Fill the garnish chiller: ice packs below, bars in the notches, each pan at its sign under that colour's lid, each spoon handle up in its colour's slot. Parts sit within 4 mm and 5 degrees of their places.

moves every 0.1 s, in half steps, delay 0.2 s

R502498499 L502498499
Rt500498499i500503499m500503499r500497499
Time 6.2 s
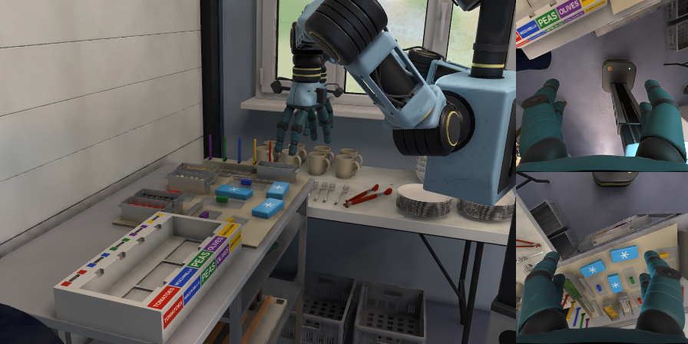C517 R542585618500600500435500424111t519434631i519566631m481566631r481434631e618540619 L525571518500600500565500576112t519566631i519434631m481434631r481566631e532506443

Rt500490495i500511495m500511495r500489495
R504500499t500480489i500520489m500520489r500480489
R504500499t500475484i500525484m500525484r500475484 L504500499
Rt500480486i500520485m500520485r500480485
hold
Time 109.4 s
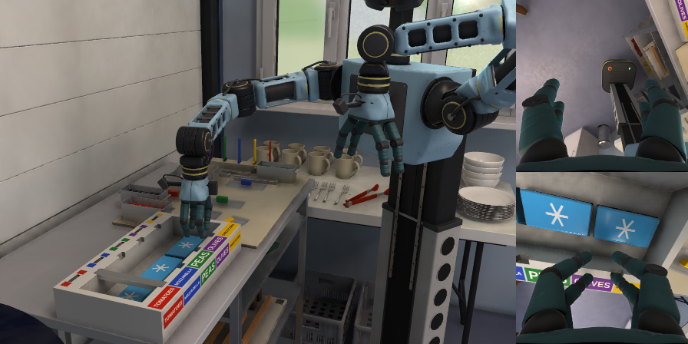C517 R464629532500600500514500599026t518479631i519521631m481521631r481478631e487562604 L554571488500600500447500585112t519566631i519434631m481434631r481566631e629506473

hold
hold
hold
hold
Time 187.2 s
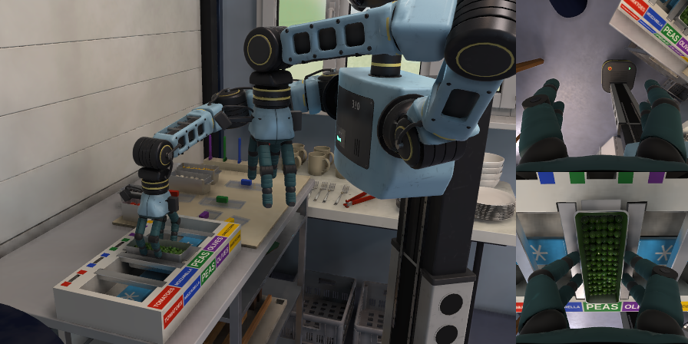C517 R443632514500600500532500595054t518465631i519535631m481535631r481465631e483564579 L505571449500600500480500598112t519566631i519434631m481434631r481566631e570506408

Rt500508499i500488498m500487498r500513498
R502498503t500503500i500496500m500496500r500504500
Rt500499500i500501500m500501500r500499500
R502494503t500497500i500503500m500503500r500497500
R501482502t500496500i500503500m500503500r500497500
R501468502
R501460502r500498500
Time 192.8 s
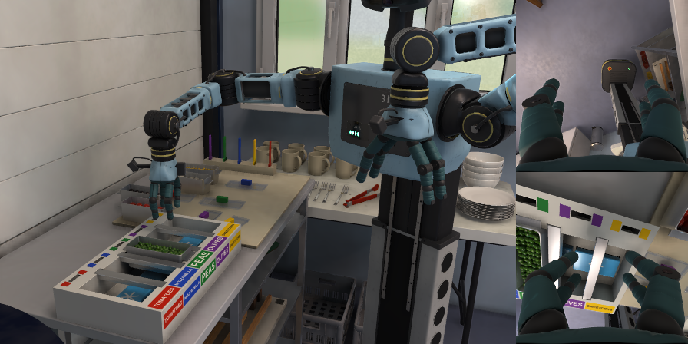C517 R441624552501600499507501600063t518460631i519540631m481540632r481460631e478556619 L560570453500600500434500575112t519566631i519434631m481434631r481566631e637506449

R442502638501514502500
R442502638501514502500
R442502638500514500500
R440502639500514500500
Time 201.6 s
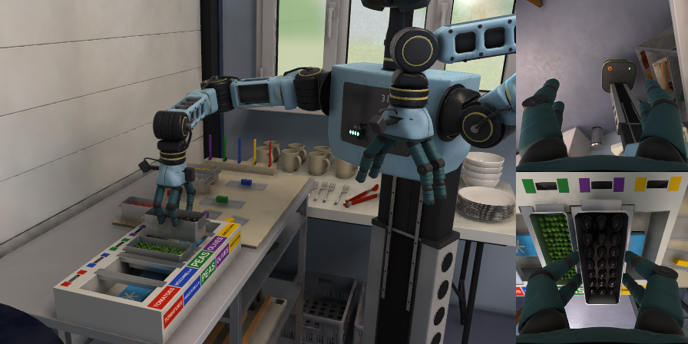C517 R450621534500600500533500595054t518465631i519535631m481535631r481465631e473560607 L560570453500600500434500575112t519566631i519434631m481434631r481566631e637506449

hold
hold
hold
R502496503
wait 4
R504498502
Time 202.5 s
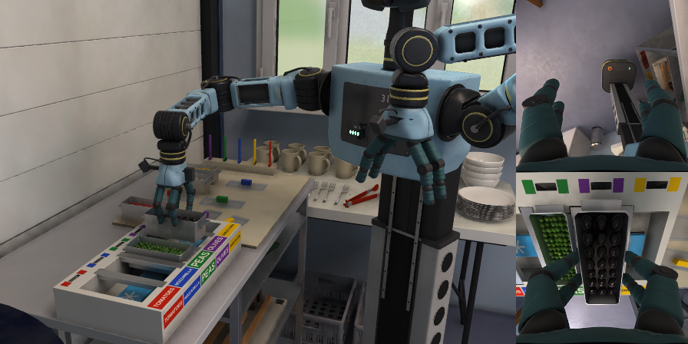C517 R450621534500600500533500595054t518465631i519535631m481535631r481465631e473560607 L560570453500600500434500575112t519566631i519434631m481434631r481566631e637506449

R504500502
R504504502
R503514501
R503526501
R503538501
R503546501
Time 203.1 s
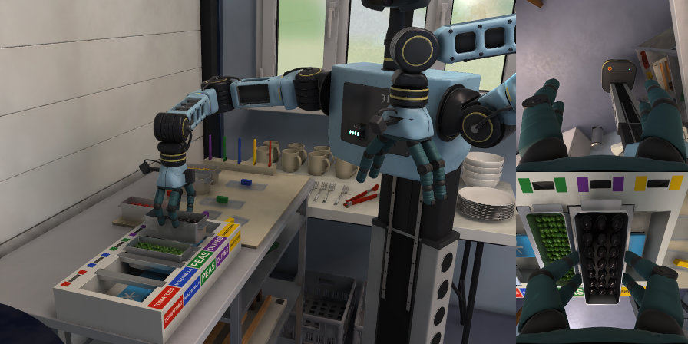C517 R451622534500600500533500595054t518465631i519535631m481535631r481465631e473560607 L560570453500600500434500575112t519566631i519434631m481434631r481566631e637506449

R503546501
R504540502
R503526501
R503516501
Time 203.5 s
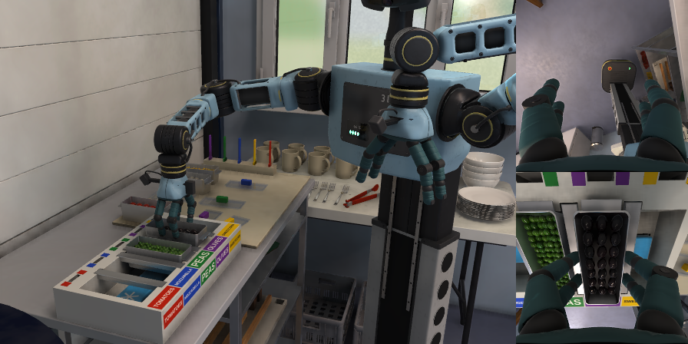C517 R450630534500600500533500595054t518465631i519535631m481535631r481465631e473562607 L560571453500600500434500575112t519566631i519434631m481434631r481566631e637506449

hold
hold
Rt500510498i500484497m500485497r500516497
hold
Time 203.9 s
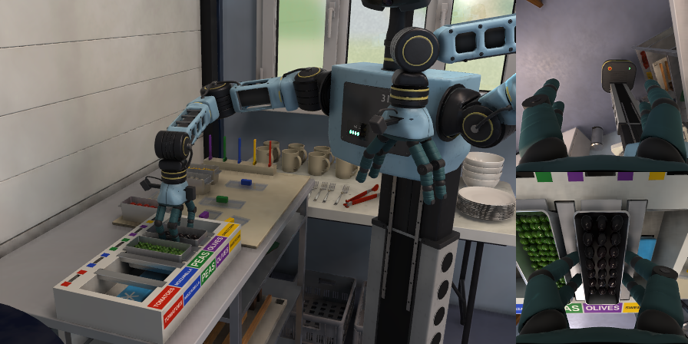C517 R451632534500600500533500594054t518465631i519535631m481535631r481465631e473563606 L560570453500600500434500575112t519566631i519434631m481434631r481566631e637506449

hold
Rt500505500i500492499m500492499r500508499
R503498501t500500501i500499500m500500501r500499500
Rt500497500i500502500m500502500r500497500
R501494502t500496500i500504500m500504500r500496500
R501474502i500503500
R501454509500498500500t500499500i500501500m500501500r500499500
R502448544t500498500i500502500m500501500r500498500
R501456585500498500500t500499500m500501500
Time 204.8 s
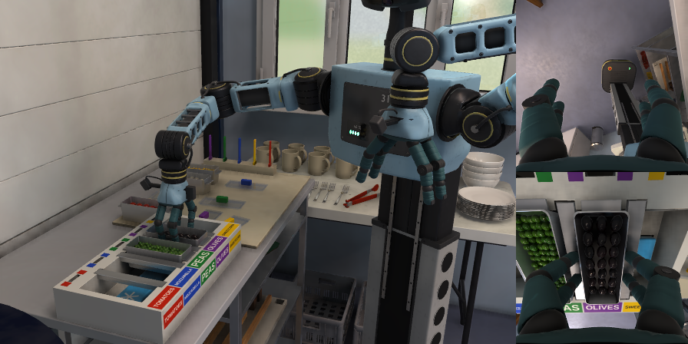C517 R451632534500600500533500595061t518461631i519539631m481539631r481462631e473563606 L560571453500600500434500575112t519566631i519434631m481434631r481566631e636506449

R498472621500498500500
R498486640
R498494647500498500500
R498498647502496499500
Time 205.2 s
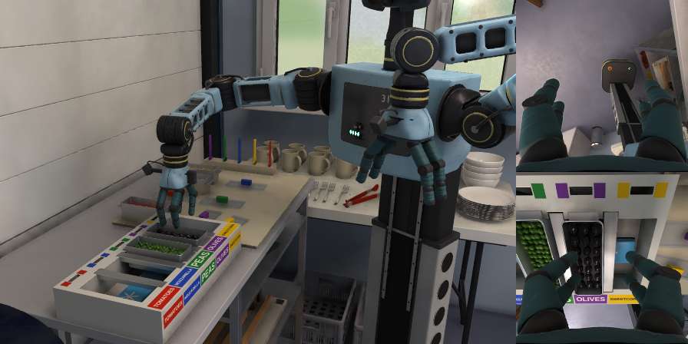C517 R450625544499600500532500595063t518460631i519540631m481540631r481460631e476559616 L560571453500600500434500575112t519566631i519434631m481434631r481566631e637506449

R498500647
R498500647
R498500650500498500500e585462571
R498500650500498500500e583470561
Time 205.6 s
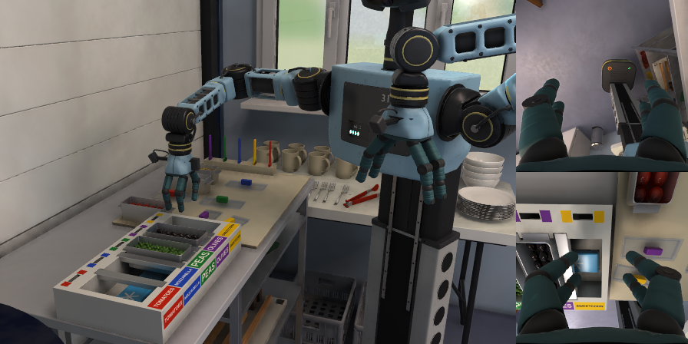C517 R450624567500600500530500595064t518460631i519540631m481540631r481460631e488553632 L560570453500600500434500575112t519566631i519434631m481434631r481566631e636506449

R499500649500498500500
R499500649502496499500
R498500647
R499500649
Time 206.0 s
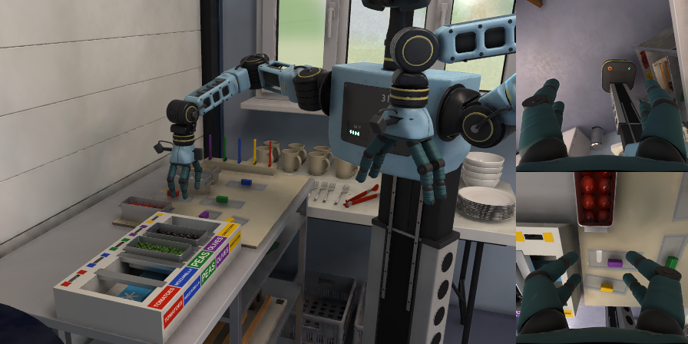C517 R449624591500600499529501596064t518460631i519540631m481540631r481460631e501547643 L560570453500600500434500575112t519566631i519434631m481434631r481566631e636506449

R498500647500498500500
R499498649
R499498649501498502500e546496515
R499498649
